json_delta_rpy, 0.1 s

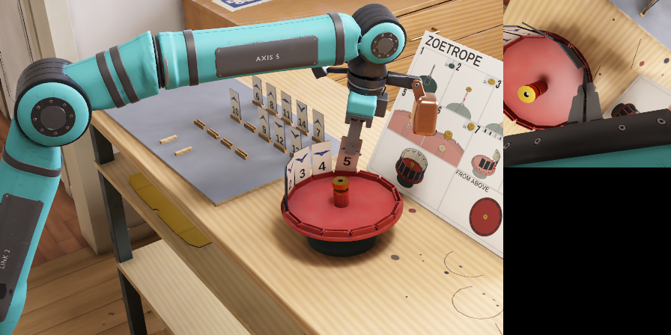R 812 -140 131, -18 11 -98, 53 85 0, 1. Camera 178 -1332 888, 30 81 -51, 92 -39 -8

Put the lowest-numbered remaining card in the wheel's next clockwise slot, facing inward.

{"arm": {"position": {"x": -0.7, "y": 0.6, "z": -1.2}, "rotation": {"roll": -1.5, "pitch": -2.1, "yaw": -0.1}, "grip": 0.00}}
